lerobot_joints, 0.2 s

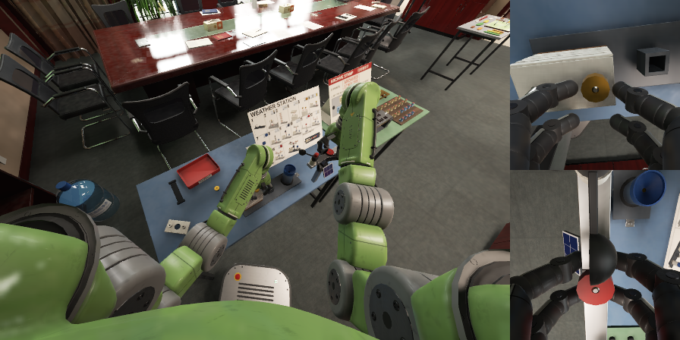R joints 6 12 82 20 120 149 75, 575 -246 273, 0 0 -100, 78 63 0, 16, tips 19 -15 145, 18 17 145, -18 17 145, -18 -16 145. L joints -24 -14 62 60 128 138 -87, 456 27 119, 0 0 -100, 52 -85 0, 31, tips 18 23 147, 18 -24 147, -18 -23 146, -18 23 147. Torso joints 754. Base. Camera 105 6 809, 56 6 -83, 10 -99 0
{"right_j1.pos": 5.6, "right_j2.pos": 11.5, "right_j3.pos": 81.7, "right_j4.pos": 19.7, "right_j5.pos": 119.6, "right_j6.pos": 148.5, "right_j7.pos": 74.8, "right_grip.pos": 13, "right_thumb_x.pos": 18.8, "right_thumb_y.pos": -15.4, "right_thumb_z.pos": 145.4, "right_index_x.pos": 18.4, "right_index_y.pos": 16.9, "right_index_z.pos": 145.2, "right_middle_x.pos": -18.4, "right_middle_y.pos": 16.5, "right_middle_z.pos": 145.1, "right_ring_x.pos": -18.4, "right_ring_y.pos": -15.9, "right_ring_z.pos": 145.2, "left_j1.pos": -24.4, "left_j2.pos": -14.2, "left_j3.pos": 62.4, "left_j4.pos": 59.8, "left_j5.pos": 127.7, "left_j6.pos": 137.7, "left_j7.pos": -86.6, "left_grip.pos": 25, "left_thumb_x.pos": 18.1, "left_thumb_y.pos": 23.5, "left_thumb_z.pos": 146.8, "left_index_x.pos": 18.4, "left_index_y.pos": -24.0, "left_index_z.pos": 146.7, "left_middle_x.pos": -18.4, "left_middle_y.pos": -23.1, "left_middle_z.pos": 146.4, "left_ring_x.pos": -18.4, "left_ring_y.pos": 23.4, "left_ring_z.pos": 146.7, "t1.pos": 754.1, "forward.pos": 0.0, "left.pos": 0.0, "turn_left.pos": 0.0}

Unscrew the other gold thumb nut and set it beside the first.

{"right_j1.pos": 5.6, "right_j2.pos": 11.5, "right_j3.pos": 81.9, "right_j4.pos": 19.6, "right_j5.pos": 119.4, "right_j6.pos": 148.6, "right_j7.pos": 74.7, "right_grip.pos": 1, "right_thumb_x.pos": 18.9, "right_thumb_y.pos": 22.4, "right_thumb_z.pos": 120.5, "right_index_x.pos": 18.9, "right_index_y.pos": -36.6, "right_index_z.pos": 97.1, "right_middle_x.pos": -18.4, "right_middle_y.pos": -35.5, "right_middle_z.pos": 100.1, "right_ring_x.pos": -17.9, "right_ring_y.pos": 35.5, "right_ring_z.pos": 103.7, "left_j1.pos": -23.4, "left_j2.pos": -18.0, "left_j3.pos": 68.3, "left_j4.pos": 56.0, "left_j5.pos": 129.7, "left_j6.pos": 134.9, "left_j7.pos": -116.1, "left_grip.pos": 25, "left_thumb_x.pos": 18.0, "left_thumb_y.pos": 23.8, "left_thumb_z.pos": 147.3, "left_index_x.pos": 18.4, "left_index_y.pos": -23.7, "left_index_z.pos": 146.6, "left_middle_x.pos": -18.4, "left_middle_y.pos": -22.9, "left_middle_z.pos": 146.7, "left_ring_x.pos": -18.4, "left_ring_y.pos": 23.2, "left_ring_z.pos": 146.7, "t1.pos": 754.2, "forward.pos": 0.1, "left.pos": 0.0, "turn_left.pos": 0.0}
